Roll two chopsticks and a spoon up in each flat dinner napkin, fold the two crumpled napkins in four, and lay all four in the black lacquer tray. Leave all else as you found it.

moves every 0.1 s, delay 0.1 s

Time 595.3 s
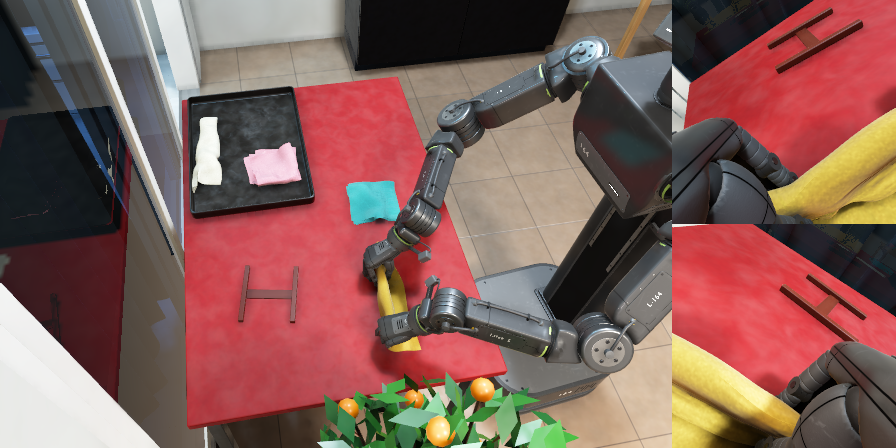C554 R520785419503598479401500486008t512522605i520542605m506542605r492534554l482533549e573734501 L525785386497598520599500514010t512480605i520458606m506457606r492466553l482467547e622743360

Rr500500498 Li499505498l500499499
Rr500500498l500500498 Lr500499499l500499499
Rr500500498l500500498 Lr500499499
Rr500500498 Lm499505498
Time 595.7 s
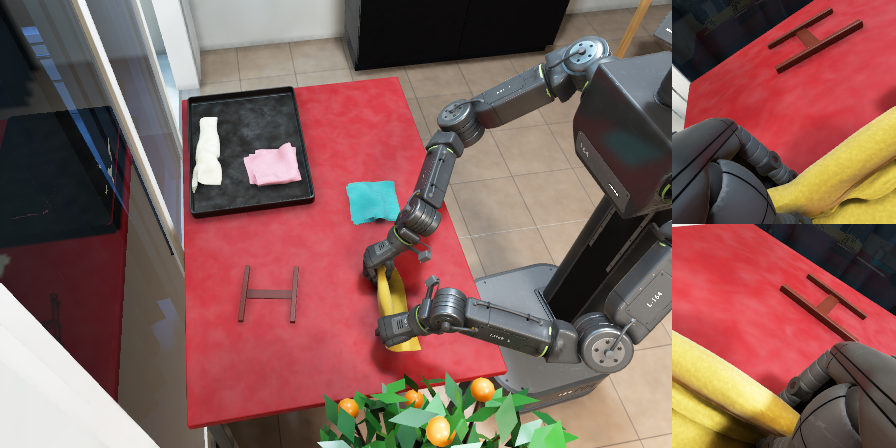C554 R520785419503598479401500486007t512522605i521541605m506542605r492535551l482534546e573734501 L524785386497598520599500514009t512479605i521458606m506457606r492466551l482466546e622743360

Rr500500498l500500498 Lt501490498
Rr500500498
Rl500500498
Rr500501498l500501499
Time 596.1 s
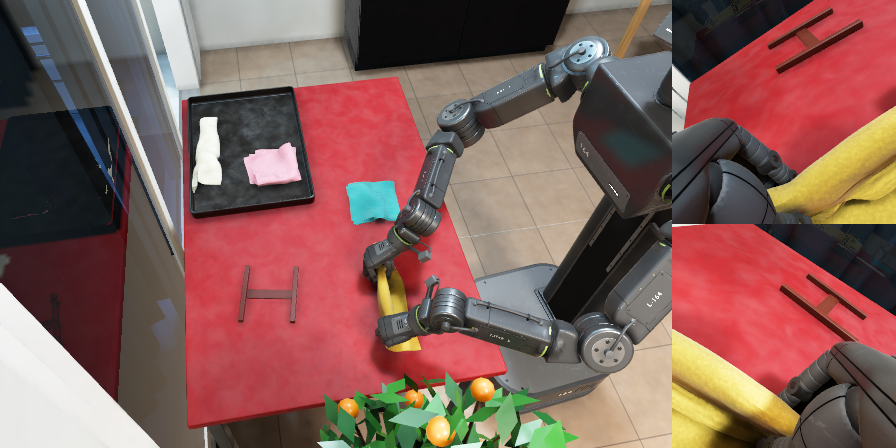C554 R520785419503598479401500486007t512522605i521541605m506542605r492535549l482534544e573734501 L524785386497598520599500514007t512478605i521458605m506458606r492465550l482466546e622743360

Rl500501499
Rr500501498
Rl500501499
L500500501
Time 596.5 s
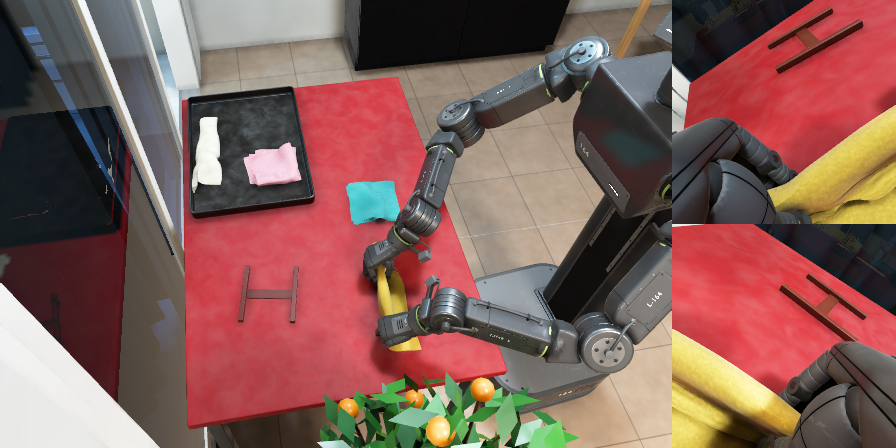C554 R520785419503598479401500486006t512523605i521541605m506542605r492536547l482535543e573734501 L524785386497598520599500514007t512477605i521458605m506458606r492465550l482466546e622743360

hold
hold
L501500501
Lt501489497i498505498m499505497
Lt501491498m499504498r500499499l500500499
Lt501490498
Lt501491498m500504498
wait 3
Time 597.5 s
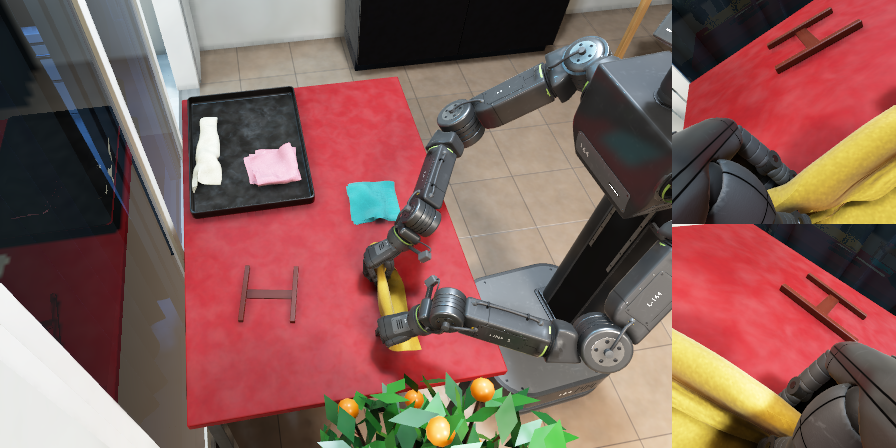C554 R520785419503598479401500486006t511523605i521541605m506542605r492536547l482535542e573734501 L524785386497598520599500514006t512477605i520459605m506458606r492464549l482466546e622743360

hold
hold
Ll500500501
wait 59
R501494501500500502500 L501494501500500502500
R500488501500499504500 L501488501500499505500
R500480502499499507500 L502480502499498507500
R499475503498498509500t502513497i498495498m499496498 L502475503499498509500
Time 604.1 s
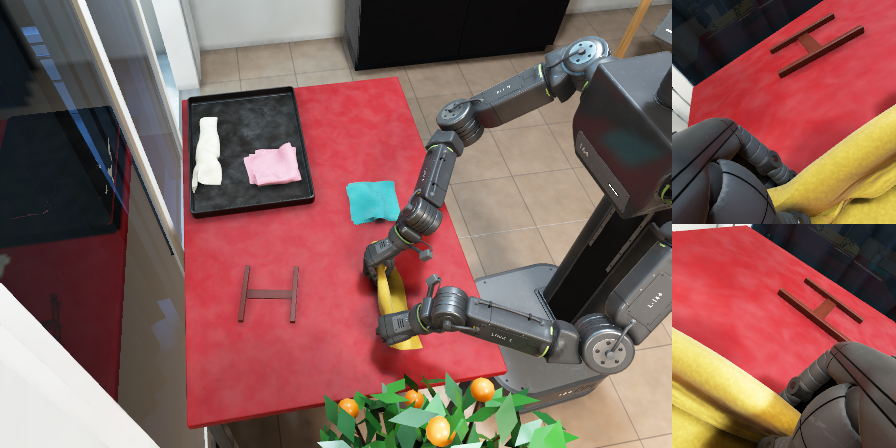C554 R519782419499598479401496485006t511523605i520541605m506542605r492536547l482535542e573734502 L524782386493598520599504515005t512477605i520459605m505459605r492464549l482466546e623743359

R498473504498496510500t502509499i499496499m499497499r500499501l500499501e496493513 L503472506498497510500
R496472506498495510500t502509498l500499502e495491515 L503472508498495510500
R495473508498494510500t502511498r500499502e495490518 L503473511498493510500
R494473510497493510500t502513497i498495498m500496498 L503474513498492510500t501491498l501500499
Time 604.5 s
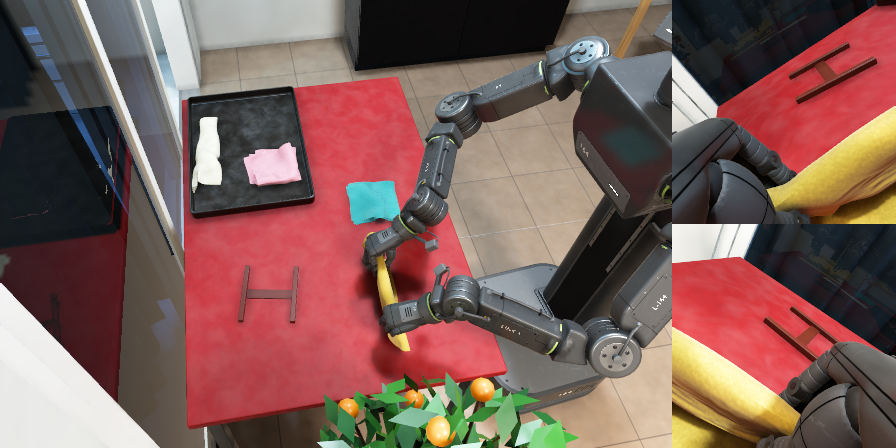C554 R518773421489597477403484480007t512522605i521541605m505541606r492536548l481534544e571732508 L525773388481597517597516520004t512476605i520459605m505460605r492464549l482466546e626745359

R494474512497491510500t502514497m500495498r499500500 L503475515497492511500t502490498i498505498m499504498
R494475513497490511500t502515496i498494498m500495497l501500499 L504476517497491511500t502488497i498506498r499500499l500499498e503508511
R495478515496490511500t502517496m499494497r500500499 L506479518496490511500t502488497r499500498
R496480515496490510500t502518495i498494497l500501499 L506481519496490510500t502487496i498507497m500505497
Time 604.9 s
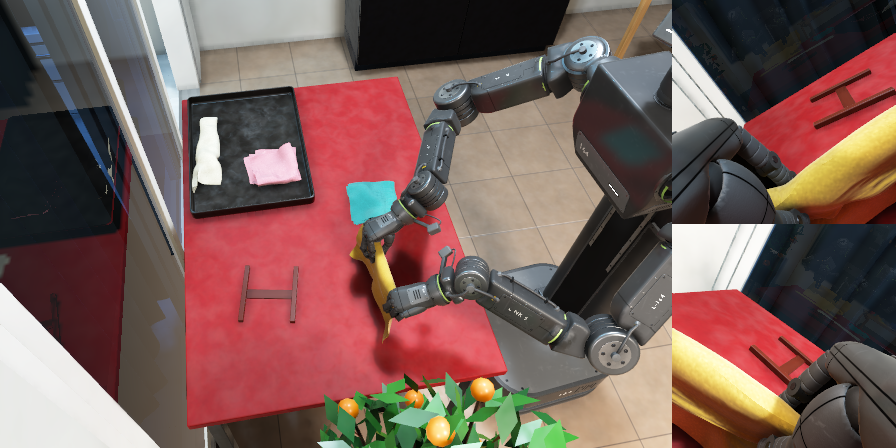C554 R515765425479594472409471471005t511523605i521540605m506540605r491536548l482534543e571729516 L525764393467594511591529529003t512475605i520458605m505460605r491465549l482465544e628748362

R496484514496491509500i497493497r500500499 L507485518497491509500t502488497r500499499l500500499
R497487512497492508500 L507488516497492508500t502487496i498508497m500505497r500499499
R498491510497494506500 L506491512498494506500t502486496
R499494508498495504500 L504494509498495504500
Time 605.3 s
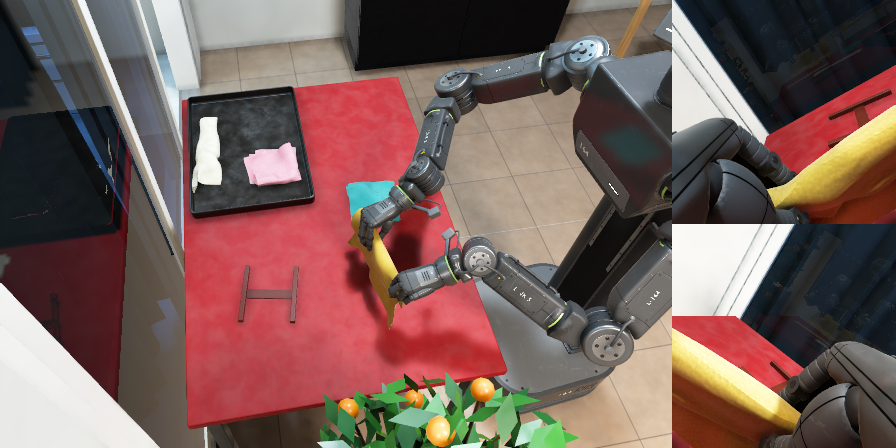C554 R514760429473590466415461463004t511524605i521541605m505540605r491536547l481535543e572727523 L527760398457590504585539537002t512475604i521459605m506460605r491464547l481465543e629751368

R500496505 L503496505t501489497i497506497m499504498
Lt501489497i497507497m499505498
Lt501487497i497507497
Lt501490498i498505498m500504498
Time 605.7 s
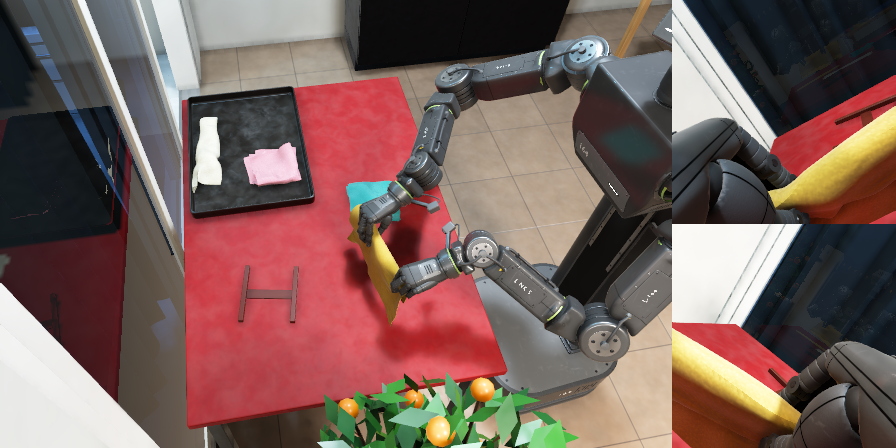C554 R513759430473589465417459461004t511524605i521541605m505540605r491536547l481535543e573726525 L528759400455589502583540539002t512475605i521460605m505461605r491464547l481465543e629752370

Lt501491498m500503498r500501501l501500501
Lt501489497
Li498505498m499504498
Lt501488497
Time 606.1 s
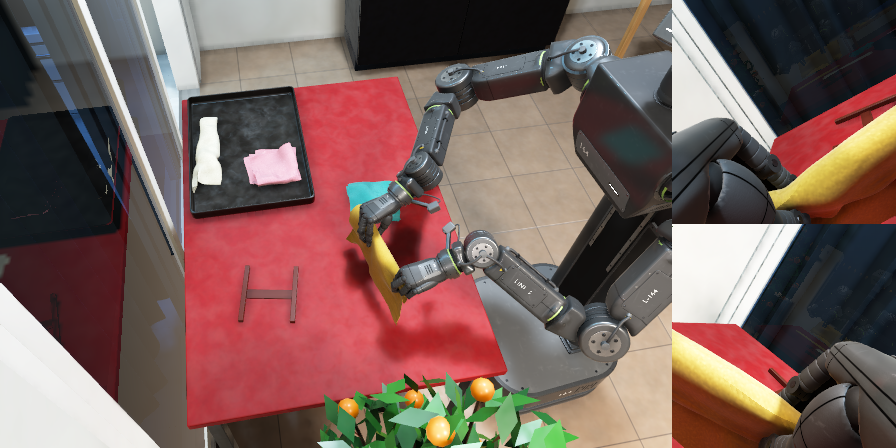C554 R513759430473590465417460461004t511524605i521541605m505540605r491536547l481535543e573726525 L527759400455589502583540539002t512476605i521460605m506461605r491465548l482465544e629752370

Lt501487497
Lt501486497i497506498r500499499l500500499
Lt501485496i497507497m499505497
Lt501484496
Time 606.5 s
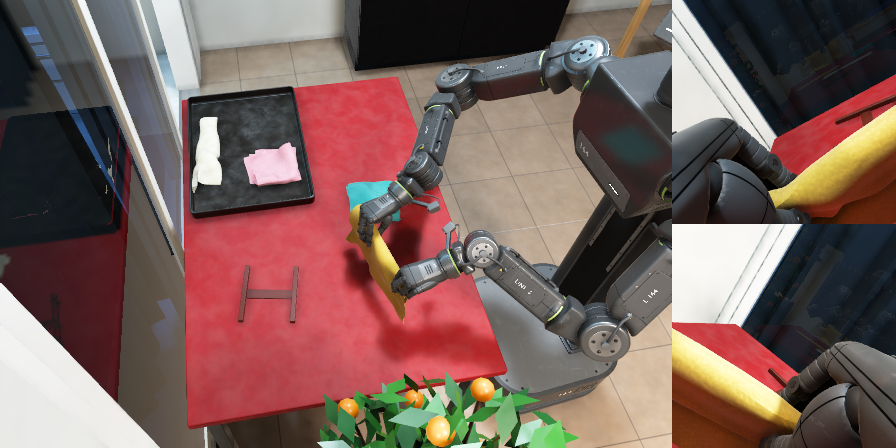C554 R513759430473590465417460462004t511524605i521541605m505540605r491536547l481535543e573726525 L527759400455589502583540539002t513475605i521460605m506461605r491464548l482465543e629752370

Lm499506497
hold
hold
Lt501484495m498507497
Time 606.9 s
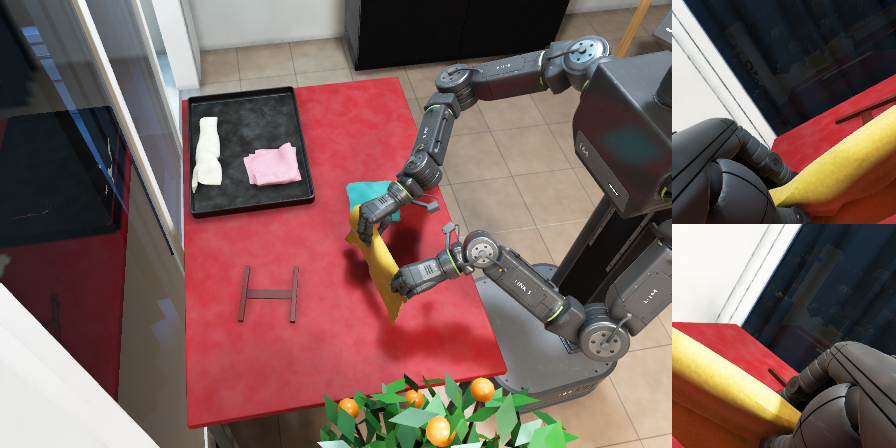C554 R513759430473590465417460461004t511524605i521541605m505540605r491536547l481535543e573726525 L527759399455589502583540539002t513474605i522460605m506461605r491464547l482465543e629752370

hold
hold
hold
hold
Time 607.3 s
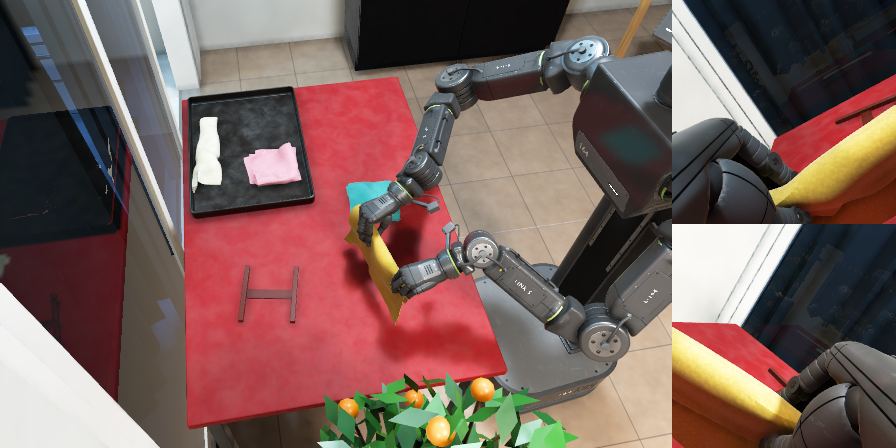C554 R513759430473590465417460461004t511524605i521541605m505540605r491536547l481535543e573726525 L527759399455589502583540539001t513474605i522459605m505462606r491464547l482465543e629752370

hold
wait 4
B502498499
B506493496
Lt500486496i496507497m499506497 B512485492
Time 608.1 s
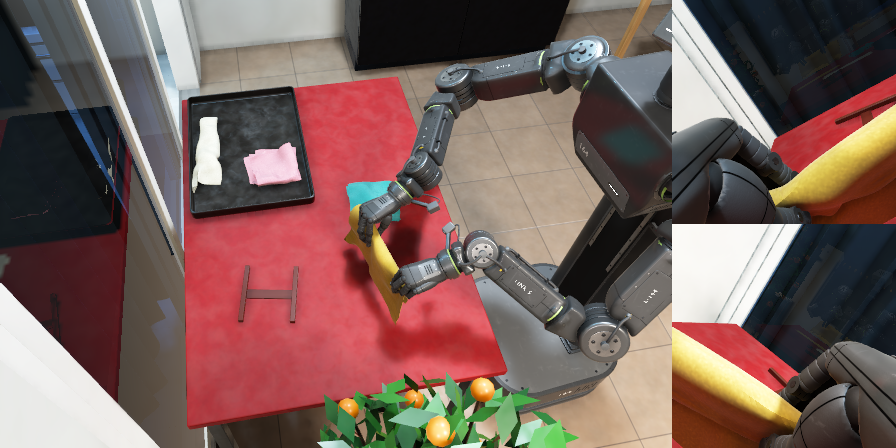C554 R513759431473590465417460462004t511524605i521541605m505540605r491536547l481535543e572726526 L527759400455589502583540539001t513474605i522459605m505462606r491464547l482465543e627752371

Lt500490498i496506498m500504498 B518477487
Lt500491498i497505498m501503498r500501501l500500501 B524469483
Lm501503498 B529463480
Lr500501502l500501502 B534457477
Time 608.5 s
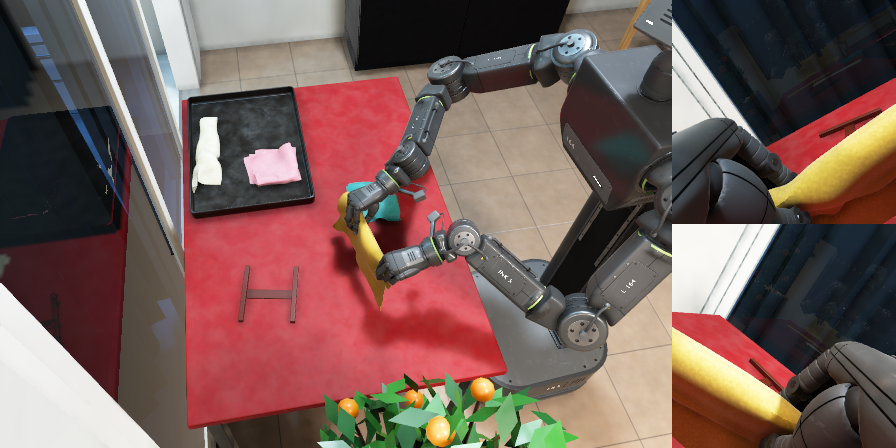C554 R502759444471590466416460465004t511524605i520541605m505540605r491536547l481535543e564726539 L515759413455589504584540535002t513475605i521460605m506462606r492464548l482465543e612752381

B537452474
Lt500489497m499504498 B540448471
Li497505498 B543445470
L501499502 B545442469
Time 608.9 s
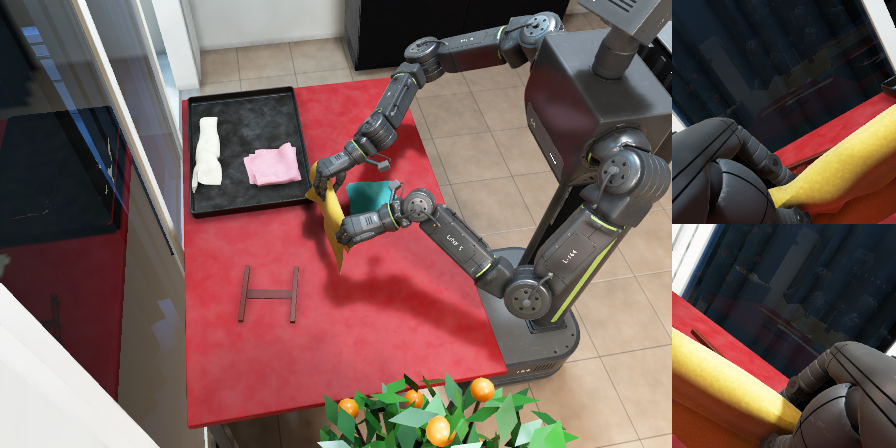C554 R482759472469590468413460471004t511524605i520541605m505540605r491536547l481535543e550726563 L492759440456589507587540529002t513475605i521460605m505462606r492465549l482466545e586752402

B545441468
Lr500500499 B544441468
Lt501488497i498506498l501499499 B543443469
Lr500499499 B542445471
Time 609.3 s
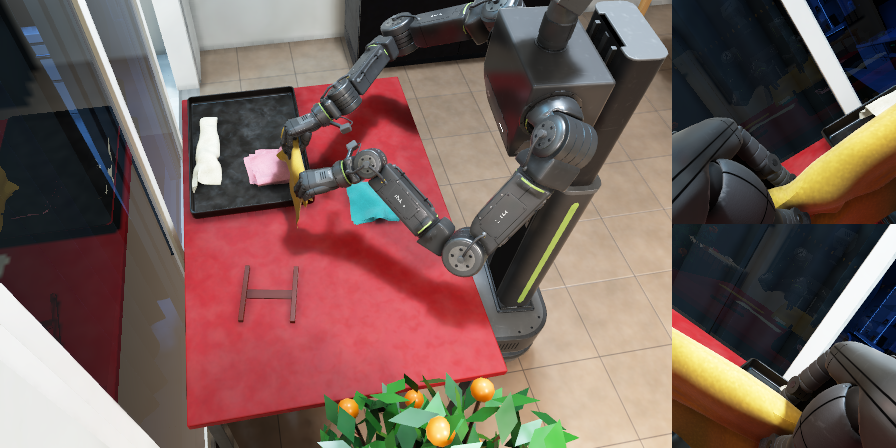C554 R460759508466590471411460479004t511524605i520541605m505540605r491536547l481535543e537726592 L468759475457590511589540521002t512475605i520460605m505462606r492465549l482466545e558752428

B540449472
Lt501488497 B537453474
Lr500500499 B532459477
Lm500505497l500500499 B527465481
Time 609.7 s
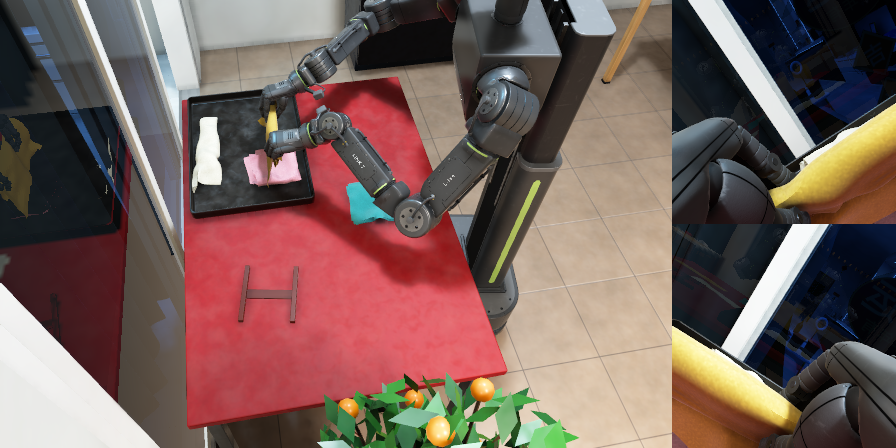C554 R445759540464590474410460486004t511524605i520541605m505540605r491536547l481535543e528726616 L450759506458590514590540514002t512475605i521460605m505462606r492464548l482465544e537752451

Lt501487496 B522472485
B517479488
B511487492
Lt501486496i497507497r500499499
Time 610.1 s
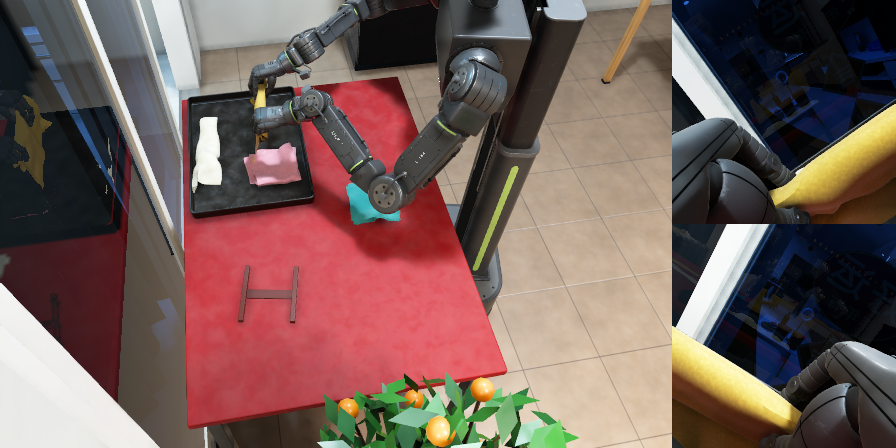C554 R438759557463590475409460490004t511524605i520541605m505540605r491536547l481535543e524726628 L441759524458590516591540510001t513475605i521460605m506462605r492464548l482465543e527752463

hold
hold
Lm498505497
Lt501485496
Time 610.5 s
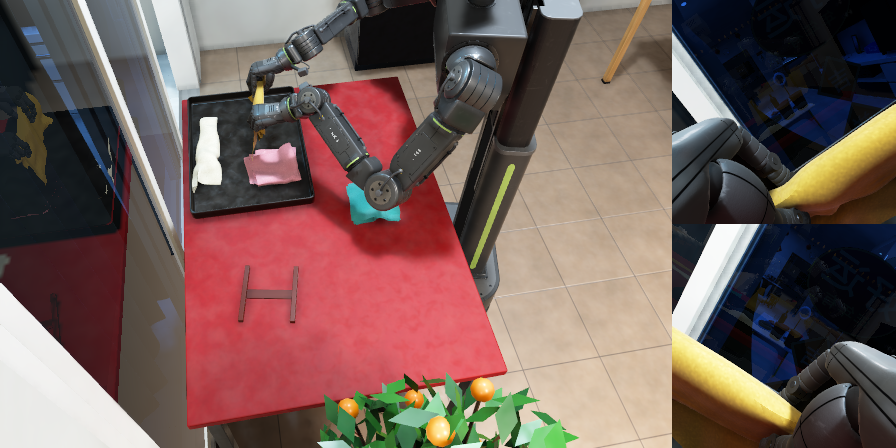C554 R438759557463590476409459490004t511524605i520541605m505540605r491536547l481535543e524726628 L441759524458589517591541510001t513475605i520460605m506462605r492464547l482465543e527752463

hold
Lm499506497
hold
hold
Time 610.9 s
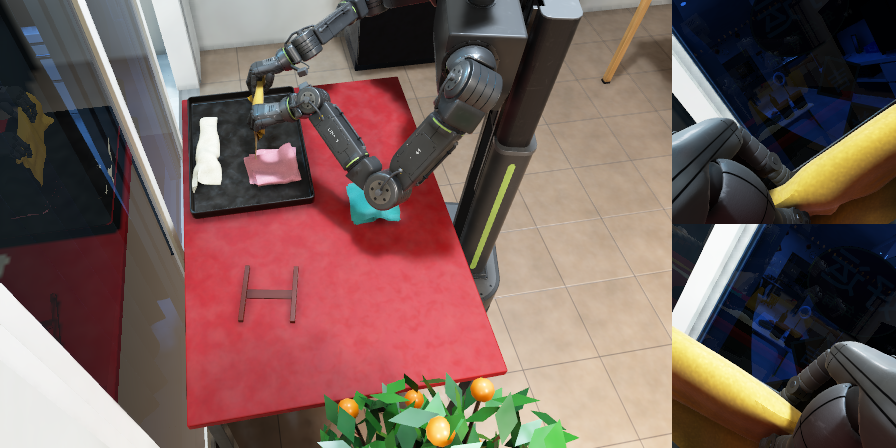C554 R437759558463590476409460490004t511524605i520541605m505540605r491536547l481535543e524726628 L441759524459589516591540510001t512474605i520460605m503462605r492464547l482465543e527752463

Lt501484496i497508497
Lt501484495
hold
hold
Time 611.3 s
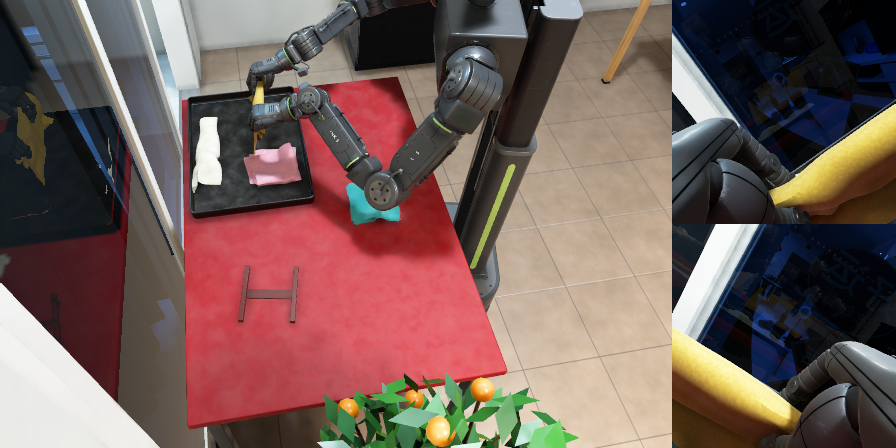C554 R437759558463590476409460490004t511524605i520541605m505540605r491536547l481535543e524726628 L441759524458589517591540510001t512474605i520460605m502462606r492464547l482465543e527752463

hold
hold
hold
hold
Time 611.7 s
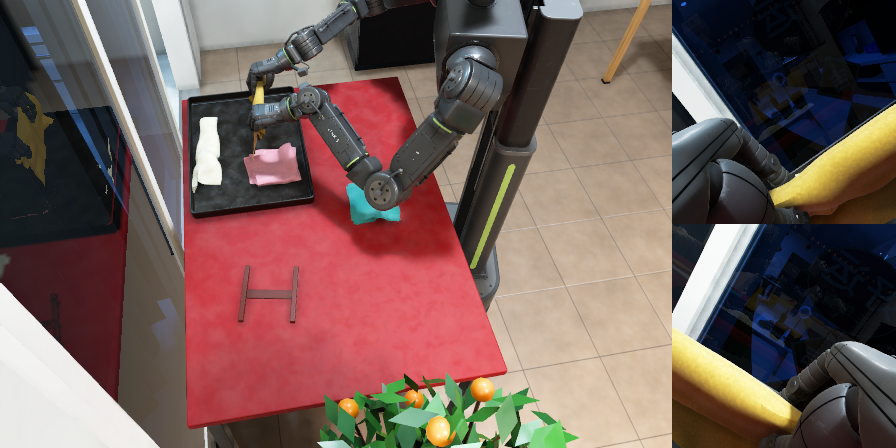C554 R437759558463590476409460490003t511524605i520541605m505540605r491536547l481535543e524726628 L441759524458589516591540510001t512475605i520460605m502462605r492464547l482465543e527752463

hold
R499503503499499502500 L500504503500500502500
R498508507499499504500 L498508506500499504500
R495514509499499506500 L497514509499499506500t502484495
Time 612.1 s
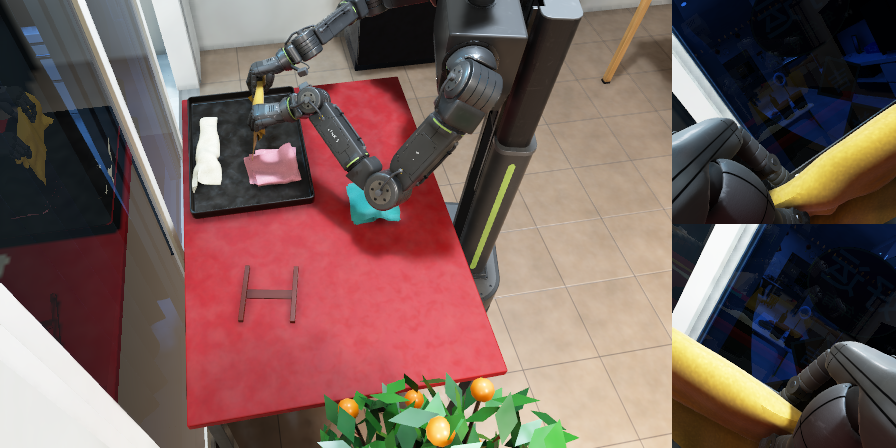C554 R437760558462589475409459490003t511524605i520541605m505540605r491536547l481535543e525727629 L441760525457589516590541510001t512475605i520460605m502462605r492464547l482465543e528753464

R493517509499499508500 L494517508499499508500
R490519506499498509500 L492519506499499509500
R488519503499498510500 L489520502499499509500
R486518500498499510500 L487519499499499510500
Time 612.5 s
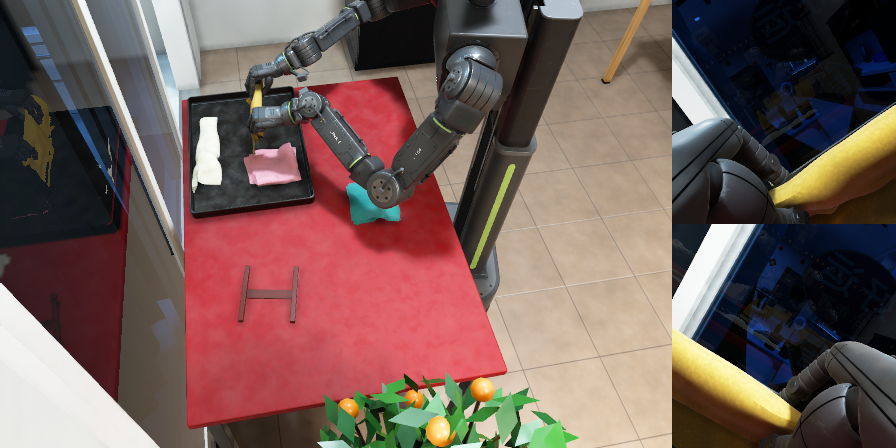C554 R434766561455585473414451489003t511524605i521541605m505540605r491536547l481535543e528733627 L438765527449585515586550511001t512475605i520460605m502462605r492464547l482465543e530755467

R485517498498500510500 L486518498499499510500
R484516497498500510500 L485516497499499510500
R484515497499499509500 L484515496499499509500
R483514497499499508500 L483515496499500508500
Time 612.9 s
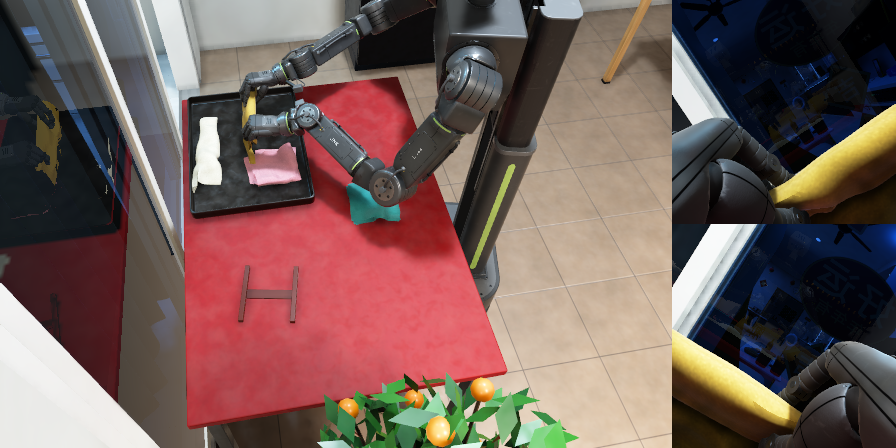C554 R428771560446579472420441489003t511524605i520541605m505540605r491536547l481535543e530741619 L432772527440579513580559511001t512474605i520460605m502462605r492464547l482465543e531756470

R483514497499500507500 L483514497499500506500e492497508
R482513497499500506500 L482513496499500505500e490495508
R482512497 L482511496499500504500
R483509497500500503500 L483510496
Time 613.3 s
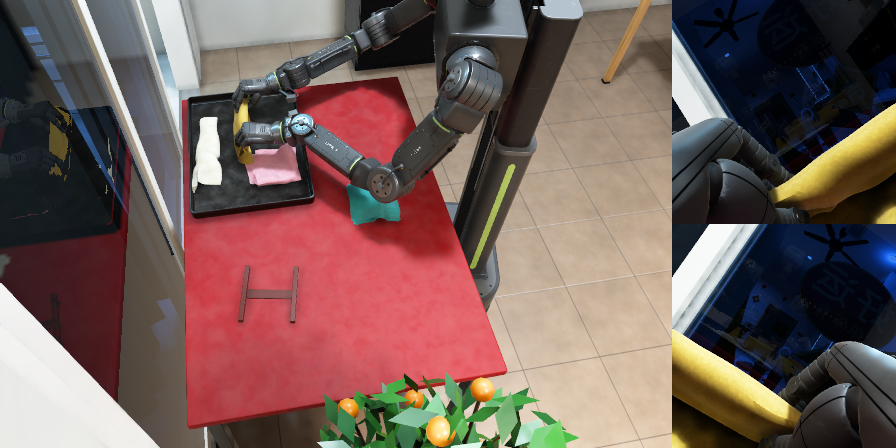C554 R421777559440574470425435489003t511524605i520541605m505540605r491536547l481535543e530746609 L426777526434574512575565510001t512474605i520460605m502462605r492464547l482465543e528754473

R485508497 L485508497500500502500
R489505497500500502500 L488506497
R492504498 L492504498
L496501499
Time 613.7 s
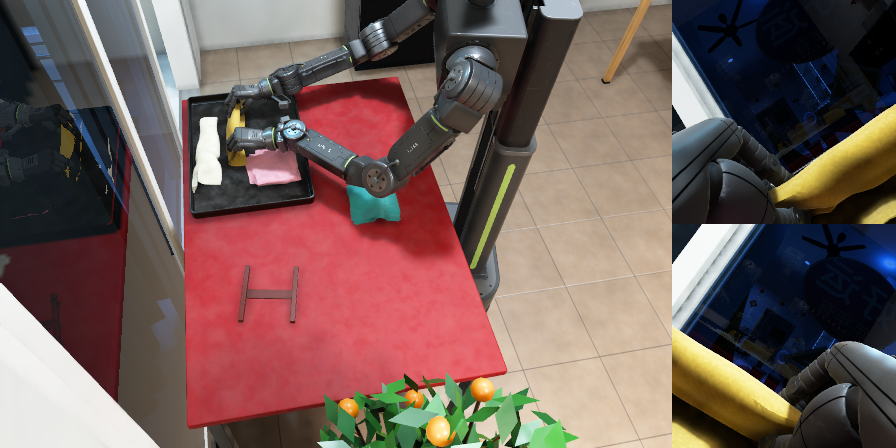C554 R416780559438573470426433489003t511524605i520541605m505540605r491536547l481535543e527747600 L420780525432573512574567510001t512474605i520460605m502462605r492464547l482465543e526753475

hold
hold
hold
hold
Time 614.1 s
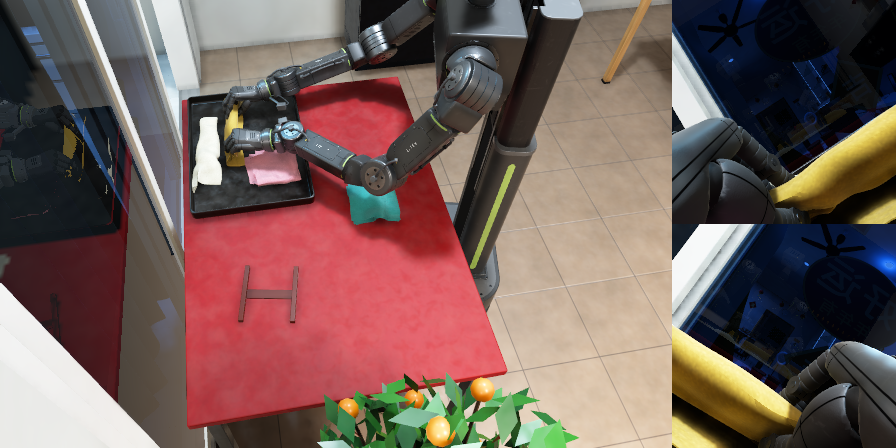C554 R415780558438573470426433489003t511524605i520541605m505539605r491536547l481535543e527747599 L419780525432573512574567510001t512474605i519460605m502462605r492464547l482465543e526753476

hold
R501498499 L500499499
hold
hold
L501499499
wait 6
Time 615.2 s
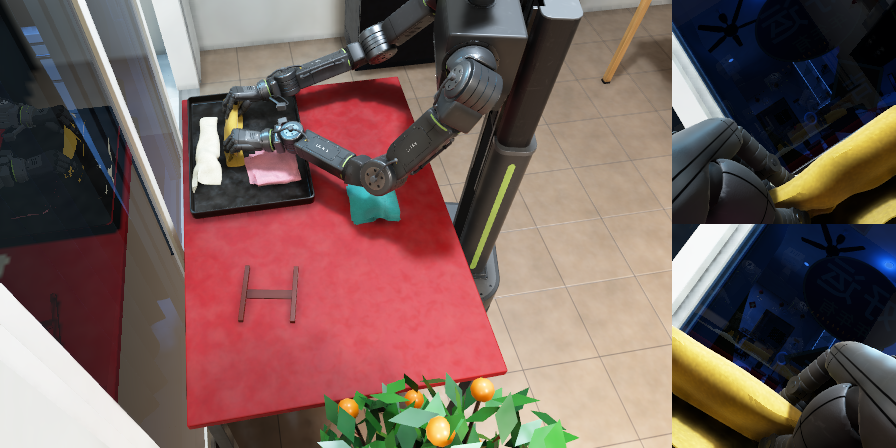C554 R415780558438573471426433489003t511524605i520541605m505539605r491536547l481535543e527747599 L419780525432573512574567510001t512474605i519460605m502462605r492464547l482465543e525753476

hold
hold
hold
hold
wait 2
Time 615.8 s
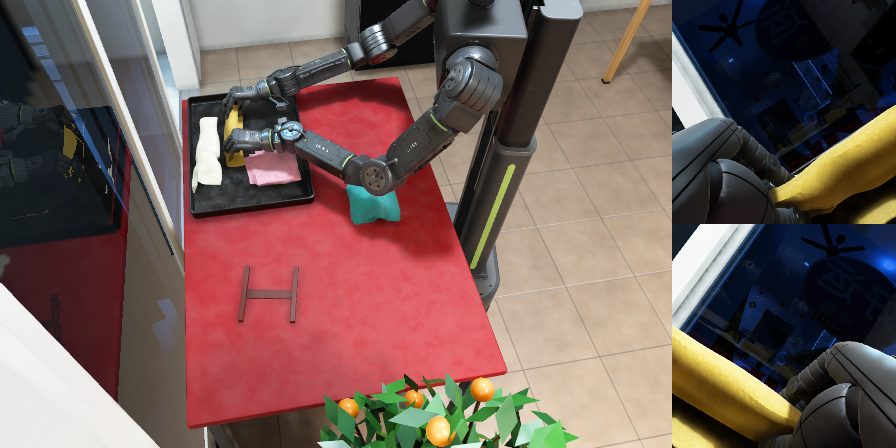C554 R415780558438573471426433489003t511524605i520541605m505539605r491536547l481535543e527747599 L419780525432573512574567510001t512474605i519460605m502462605r492464547l482465543e525753476

hold
hold
hold
hold
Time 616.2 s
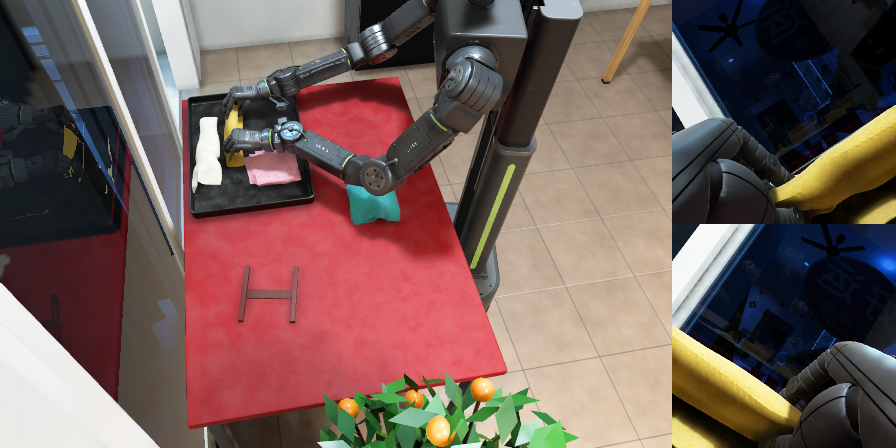C554 R415780558438573471426433489003t511524605i520541605m505539605r491536547l481535543e527747599 L419780525432573512574567510001t512474605i520460605m502462605r492464547l482465543e525753476

hold
hold
hold
hold
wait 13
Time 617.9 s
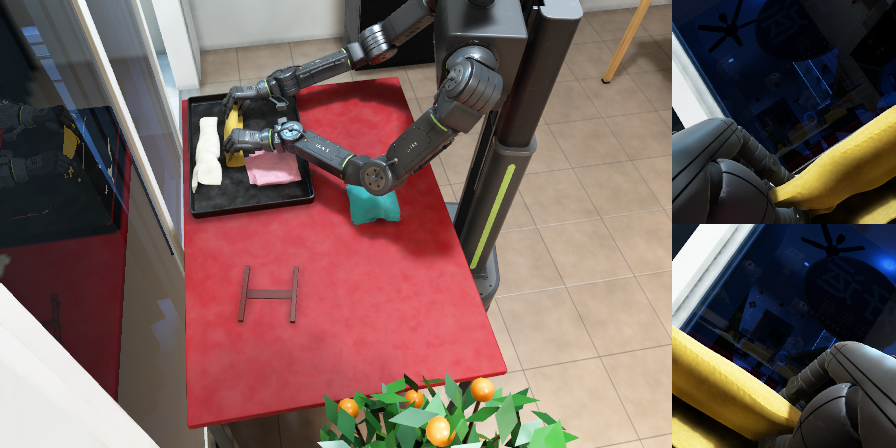C554 R415780558438573471426433489003t511524605i520541605m505539605r491536547l481535543e527747599 L419780525432573512574567510001t513474605i520460605m502462605r492464547l482465543e525753476

Rt503515496i498494498m500497498 Lt501486496i499506498m502504497
Rt502507498i500503500m500505500r500499503l500500501 Lt501493498i501497500m503496499r500501503l501501502
Rt502498500i500513501m500516501r500498507l500499503 Lt500503499i501486501m503483500r500503505l500501503
Rt501495499i499518500m500519500r500499505l501497505 Lt500507499i499482500m501481500r500502507l500501504
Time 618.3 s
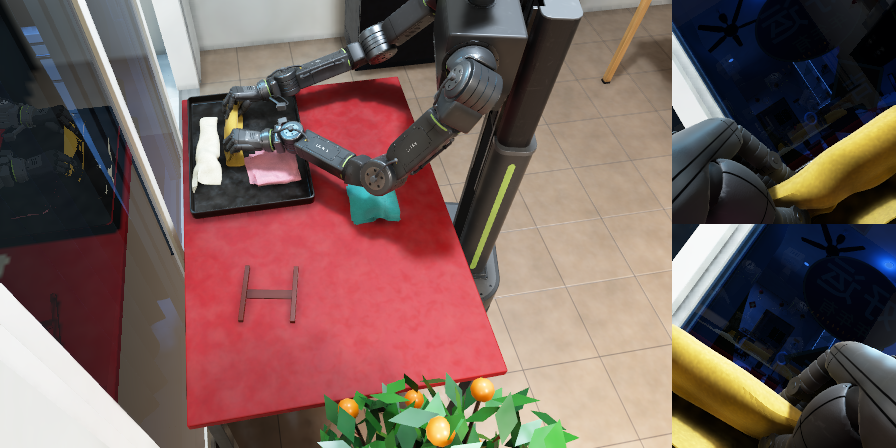C554 R415780558438573471426433489008t512525605i521545606m505545605r491535549l481535544e527747599 L419780525432573512574567510005t513473604i521456605m505456605r492465550l482466545e525753476

Rt501493500i500517499r500499504l501498505 Lt499509500i500484500m500483500
Rt500495500i499510499m500507500r500500502 Li499491500m500491500r500500503
Rt500498500i500503499 Lt500502500m500497500r500500502l500500501
Rr500500502l500500502 Ll500500501
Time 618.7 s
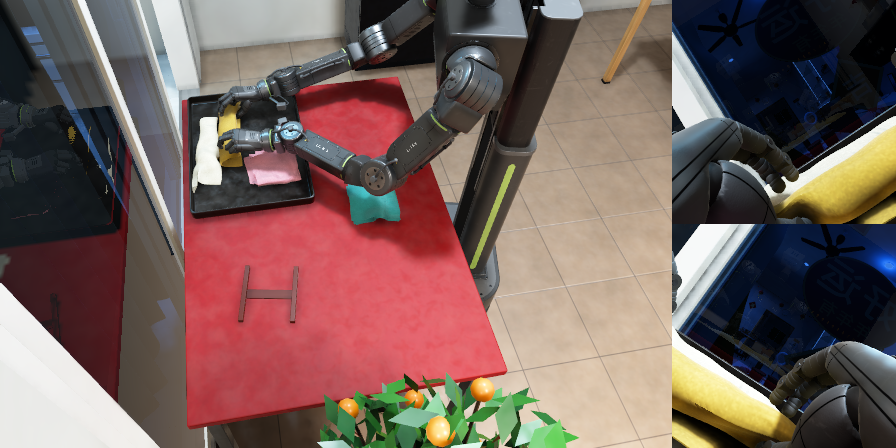C554 R415780558438573470426433489029t513518604i520560605m505559605r492534554l482533549e527747599 L419780525432573512574567510029t512482604i520440605m505440605r492466555l482467547e525753476

Ri500499500 Lt500499500l500500501
Ll500500501
L501500500l500501502
Ll500500501
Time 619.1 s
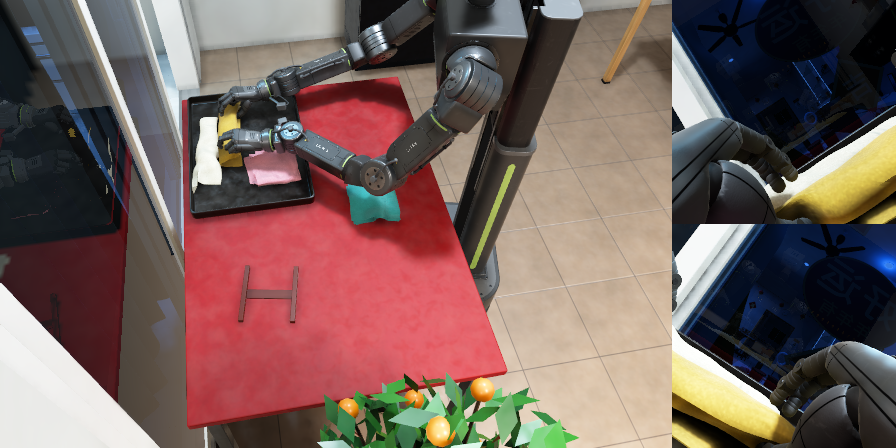C554 R415780558438573470426433489029t513518604i520559605m505560605r492534555l482533550e527747599 L419780525432573512574567510028t512481604i520440606m505440605r492466556l482467549e525753476

hold
R501498500 Ll501500501
hold
hold
hold
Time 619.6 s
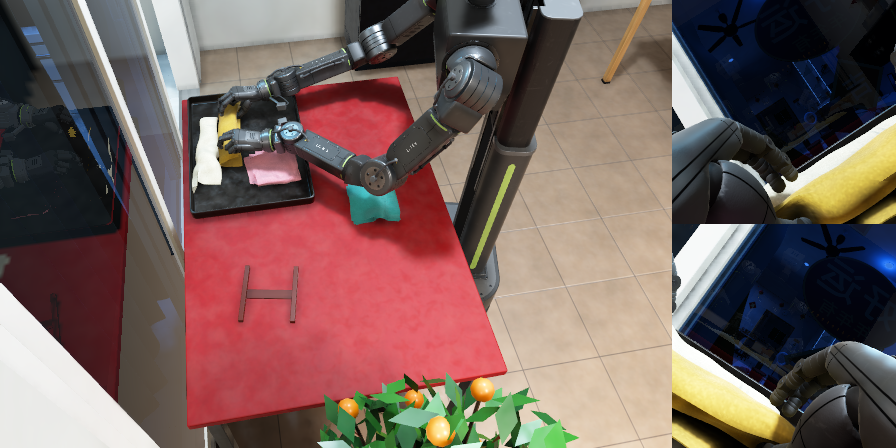C554 R415780558438573470426433489029t513518604i520559605m505560605r492534555l482533550e527747599 L419780525432573512574567510028t512481604i520440606m505440605r492466556l483467550e525753476

hold
R505496501 L505497501
R510494502 L510494501
R515490503 L516490502
R518486502500500499500 L518486502500500499500
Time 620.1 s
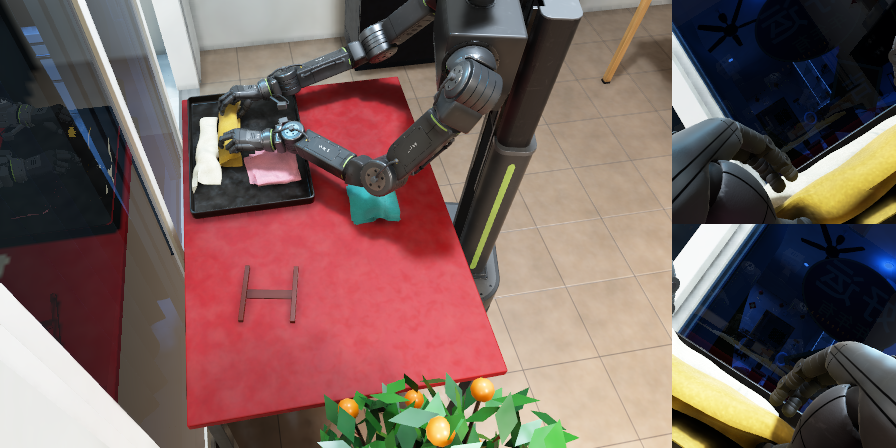C554 R417779559438573470426433489029t513518604i520559605m505560605r492534555l482533550e529747603 L421779525433573512574567510028t512481604i520440606m505440605r492466556l483467550e527754474

R518482501500500496500 L518483502500500496500
R517480500501500493500e490473539 L516480500501500493500
R516480500501500490500 L515479499501501491500
R516481500502500489500 L515479498502502490500
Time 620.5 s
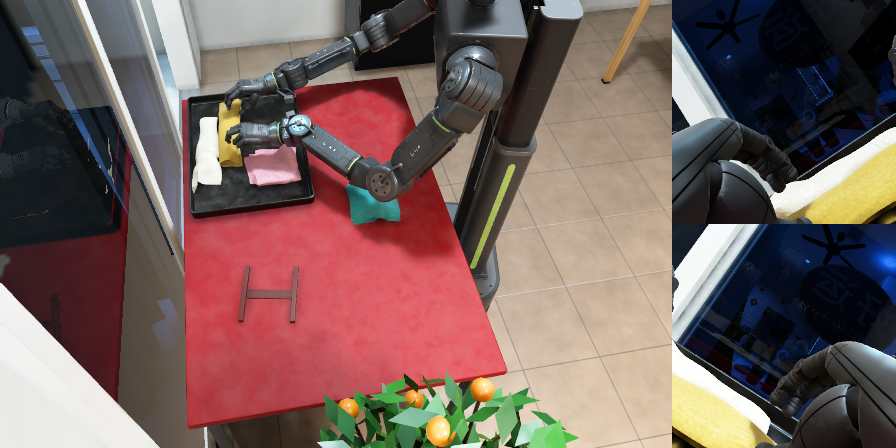C554 R422773559441576471423437489029t513518604i520559605m505560605r492534555l482533550e527740616 L427774525436576512577563511028t512481604i520440606m505440605r492466556l483467550e529755471

R515481499502499488500 L514480498501504489500
R514482498502499489500 L513481497501506489500
R511484497502499489500 L510483497501507489500
R510487497501499490500 L508486497501507491500
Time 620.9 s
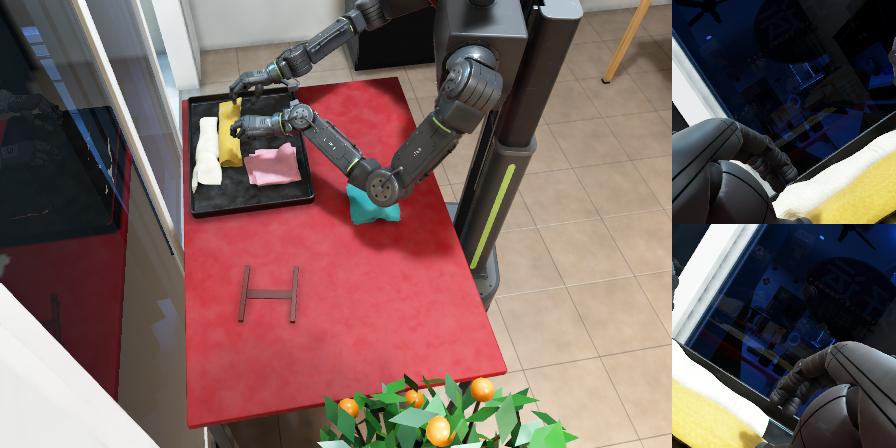C554 R427767559452583472416447488029t513518604i520559605m505560605r492534555l482533550e523730624 L432767525447583516585552507028t512481604i520440606m505440605r492466556l483467550e527752465

R507489497501499492500 L506489497501506493500
R506492498501499494500 L505492497500505495500
R504494498
L502498499500501498500
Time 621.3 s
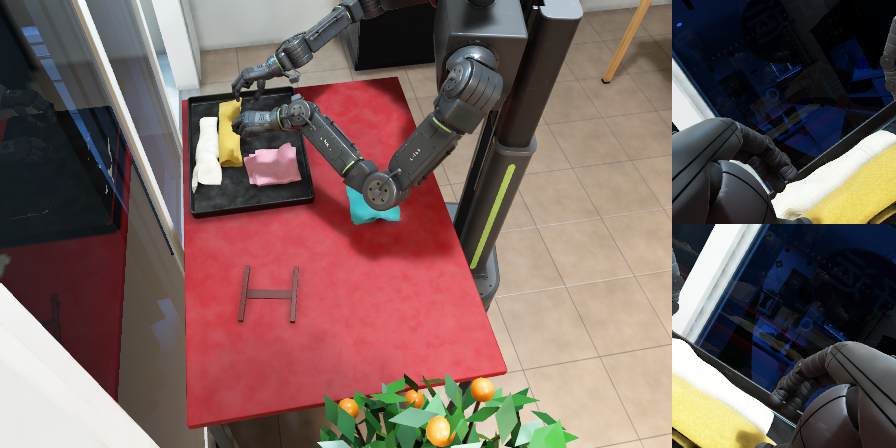C554 R430764558460588473411455487029t513518604i520559605m505560605r492534555l482533550e521725626 L434764524456587520589545502028t512481604i520440606m505440605r492466556l483467550e525750461

R501498500
hold
L501499500
hold
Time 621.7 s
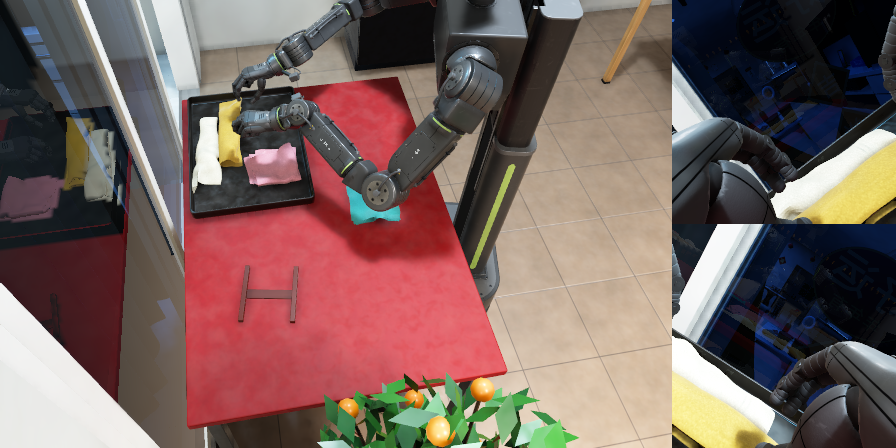C554 R430763558461588473411456486029t513518604i520559605m505560605r492534555l482533550e521725626 L434764524457588520590544501028t512481604i520440606m505440605r492466556l483467550e525750461

B495502502
B485505506
B473509510
B463513514
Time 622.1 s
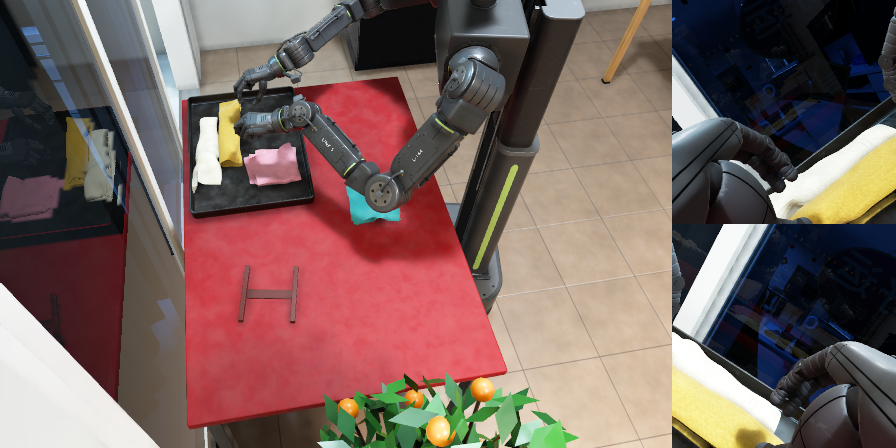C554 R434764554461588472411456485029t513518604i520559605m505560605r492534555l482533550e525725623 L438764520457588519590544503028t512481604i520440606m505440605r492466556l483467550e532750458

B454516518
B446519521
B440520523
B436522525
